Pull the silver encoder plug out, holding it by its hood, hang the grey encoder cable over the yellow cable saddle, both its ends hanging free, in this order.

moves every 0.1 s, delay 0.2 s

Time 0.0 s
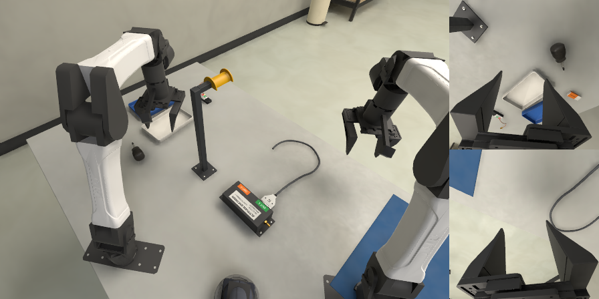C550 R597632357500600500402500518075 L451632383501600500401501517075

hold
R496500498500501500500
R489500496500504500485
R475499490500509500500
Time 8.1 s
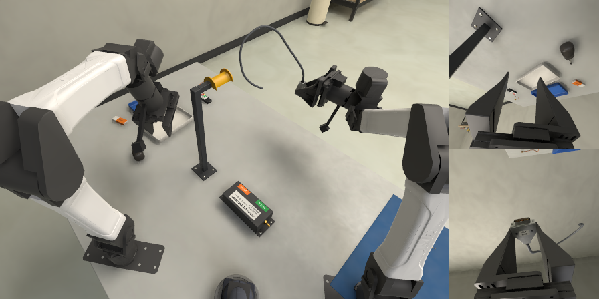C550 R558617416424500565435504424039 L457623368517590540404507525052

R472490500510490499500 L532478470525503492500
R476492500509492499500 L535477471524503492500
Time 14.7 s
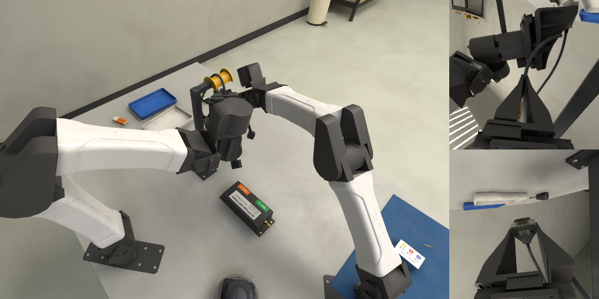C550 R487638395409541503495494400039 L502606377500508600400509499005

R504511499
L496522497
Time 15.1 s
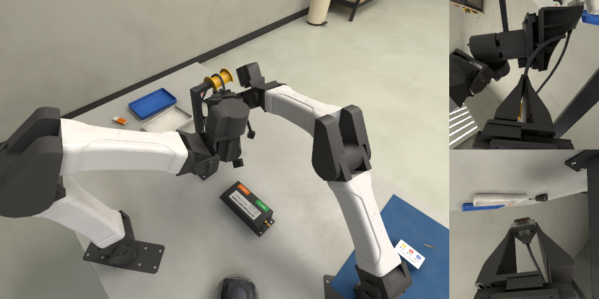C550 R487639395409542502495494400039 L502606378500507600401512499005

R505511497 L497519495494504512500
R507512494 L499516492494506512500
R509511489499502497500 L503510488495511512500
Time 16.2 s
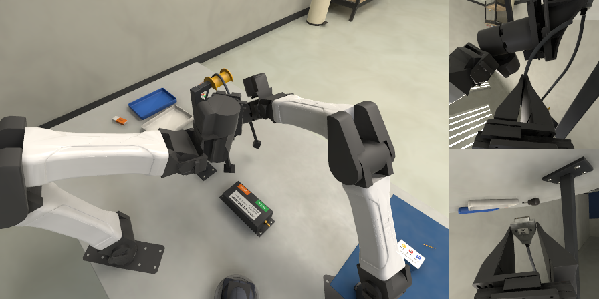C550 R492642385409542501495494400066 L508601370527511596404502527034

hold
hold
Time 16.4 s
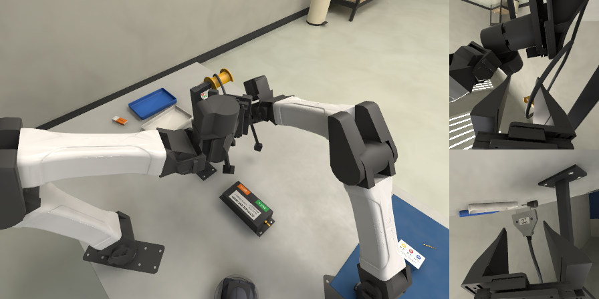C550 R492642385409542502495494400066 L508601369528512595404501528062

hold
R504498500 L499500496
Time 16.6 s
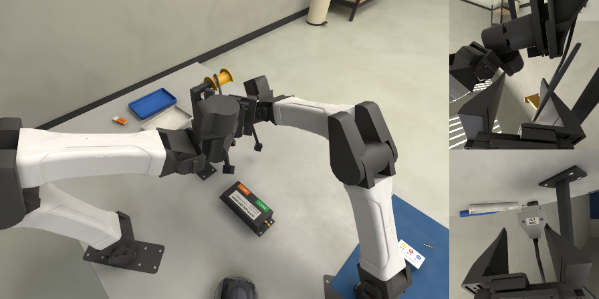C550 R492642385409542502495494400066 L508601369528511595404501528064

R508495501 L497499490
R516491503 L494499479
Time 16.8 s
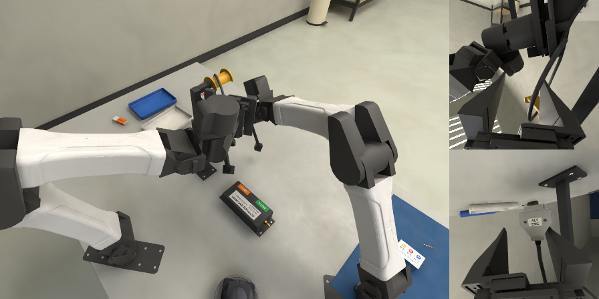C550 R492642385409542502495494400066 L508601369528511595404501528064

R525485506 L490497468499500501500
R535478508 L487496458
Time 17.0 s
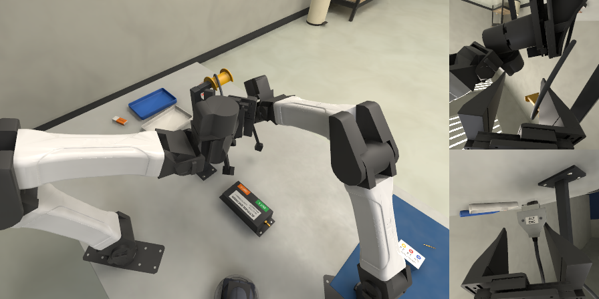C550 R494642385410543502495494400066 L508601367529511595404501529064

R541474508 L485495453499500500500
R539476507 L486496459
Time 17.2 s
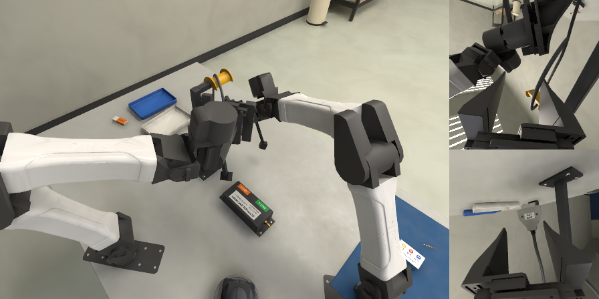C550 R499639386410543503494494400066 L506600360529512595404501529064

R530480505 L489497470
R519486504 L493499484
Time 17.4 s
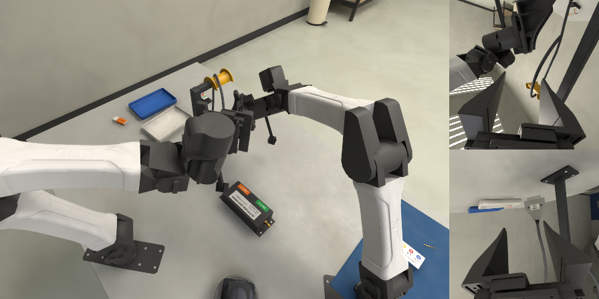C550 R507635388410543502494494400066 L503599351530513595405501530064

L497499493
hold
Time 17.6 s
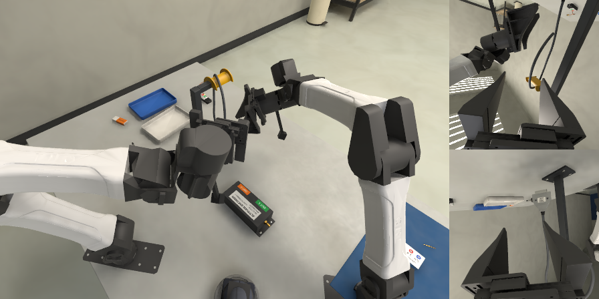C550 R512632389410543502494493400066 L502598347530513595405501530064

hold
hold
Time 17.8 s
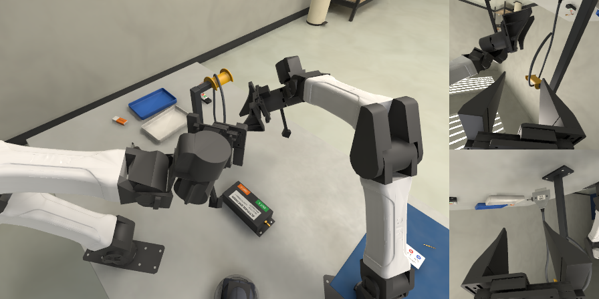C550 R514631389410543502494493400066 L501598346530513595405501530064

hold
hold
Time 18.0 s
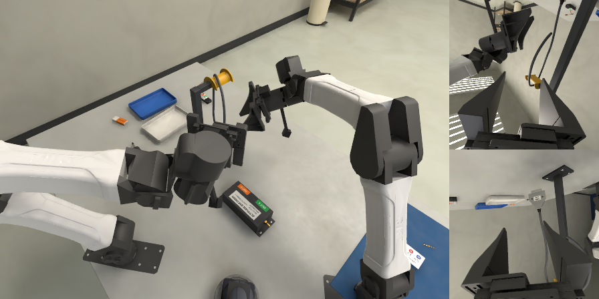C550 R514631389410543503494493400066 L501598346530513595405501530064

hold
hold
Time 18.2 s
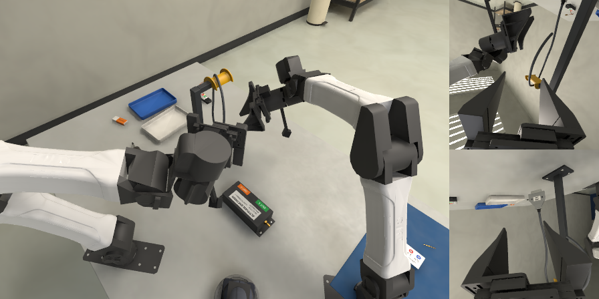C550 R514631389410543503494493400066 L501598346530513595405501530064

hold
hold
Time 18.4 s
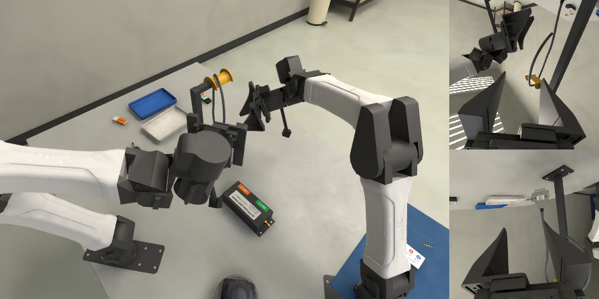C550 R514631389410543503494493400066 L501598346530513595405501530064

hold
hold
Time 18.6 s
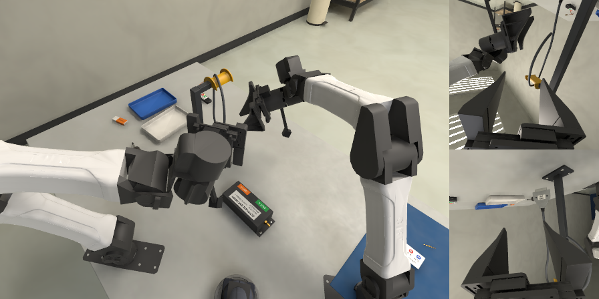C550 R514631389410543503494493400066 L501598346530513595405501530064

hold
hold
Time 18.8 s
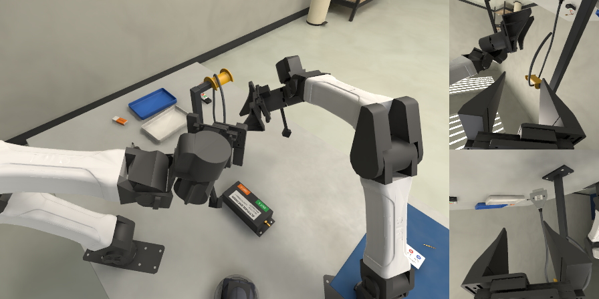C550 R514631389410543503494493400066 L502598346530513595405501530064

hold
hold
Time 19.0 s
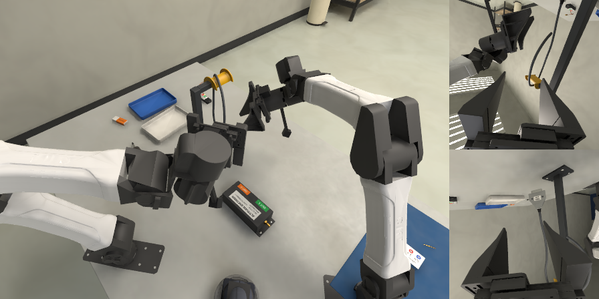C550 R514631389410543503494493400066 L502598346530513595405501530064

hold
hold
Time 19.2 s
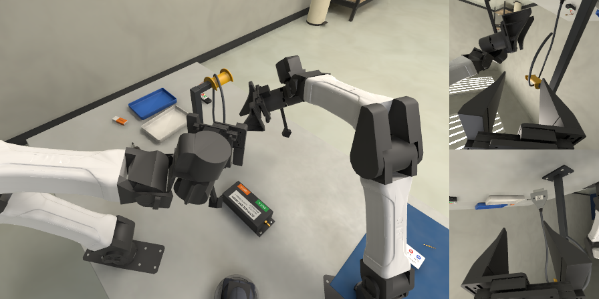C550 R514631389410543503494493400066 L502598346530513595405501530064

hold
hold
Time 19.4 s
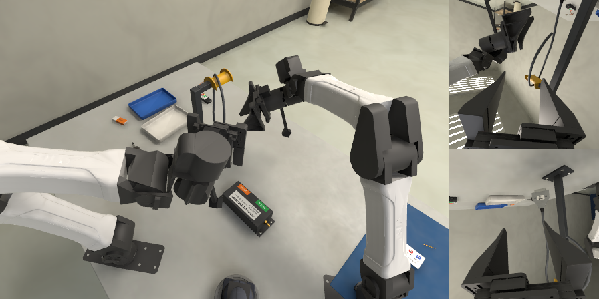C550 R514631389410543503494493400066 L502598346530513595405501530064

hold
hold
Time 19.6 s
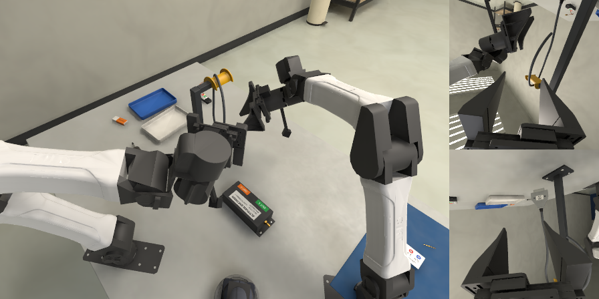C550 R514631389410543503494493400066 L502598346530513595405501530064

hold
hold
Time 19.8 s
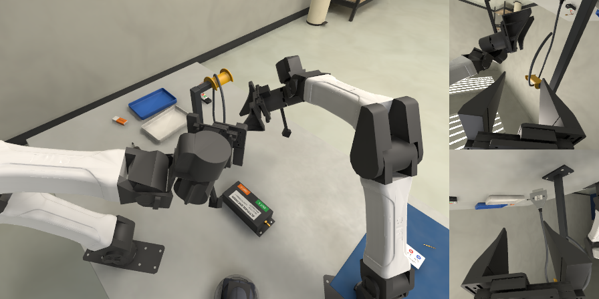C550 R514631389410543503494493400066 L502598346530513595405501530064

hold
hold
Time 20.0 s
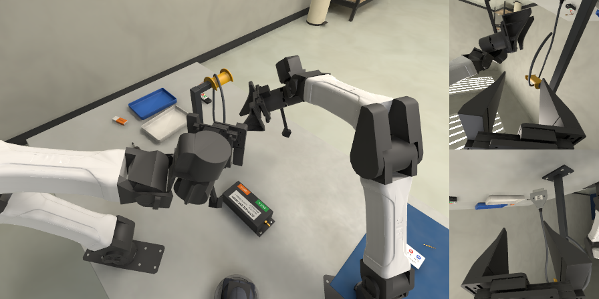C550 R514631389410543503494493400066 L502598346530513595405501530064

hold
hold
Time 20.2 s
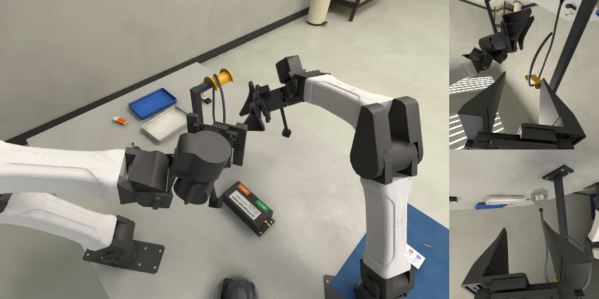C550 R514631389410543503494493400066 L502598346530513595405501530064

hold
hold
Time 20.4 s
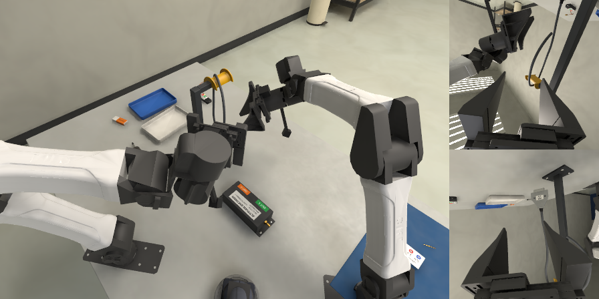C550 R514631389410543503494493400066 L502598346530513595405501530064

hold
hold
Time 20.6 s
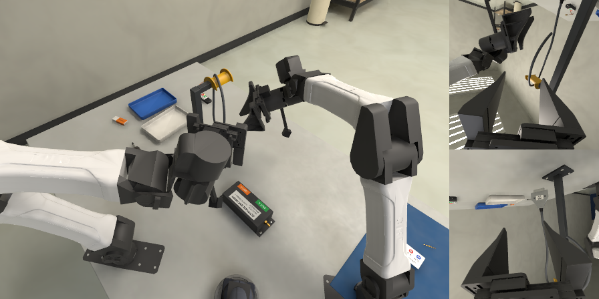C550 R514631389410543503494493400066 L502598346530513595405501530064

hold
hold
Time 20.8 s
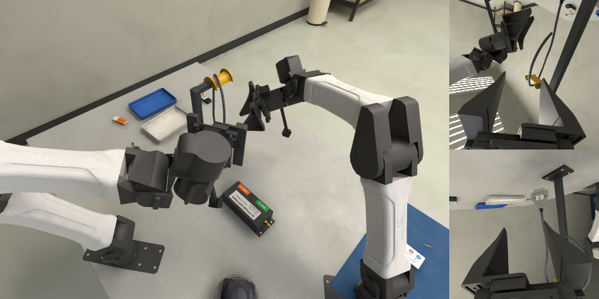C550 R514631389410543503494494400066 L502598346530513595405501530064

done
